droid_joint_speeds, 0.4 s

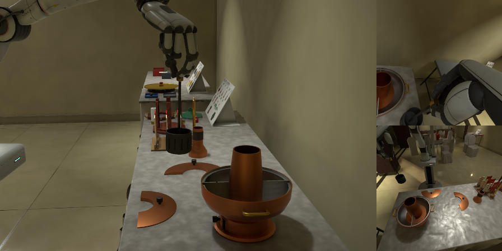R joints 6 35 44 -42 79 9, 815 -129 551, 4 -2 -100, 82 -57 5, 9, tips 22 48 176, 34 79 178, 9 77 178, -14 61 79, -31 59 72. Torso joints 586. Base. Camera 895 -1177 688, -5 96 -27, 100 5 -1

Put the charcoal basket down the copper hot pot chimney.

[0.00, -0.01, 0.01, 0.00, -0.01, 0.00, 1.00, 0.000, 0.000, 0.000, 0.000, 0.000, 0.000, 0.000, 0.000, 0.000, 0.000, 0.000, 0.000, 0.000, 0.000, 0.000, 0.000, 0.225, 0.117, 0.004]
